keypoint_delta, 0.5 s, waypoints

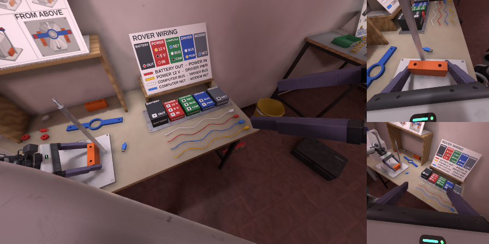R 185 198 211, -59 59 55, 66 -4 75, 128. L -386 561 259, 62 64 44, 58 0 -82, 112. Base. Head 16 52. Camera 612, 0 78 62, 100 0 0

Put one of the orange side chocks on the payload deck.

R500500500 L500512500508500490493500511 B500500500
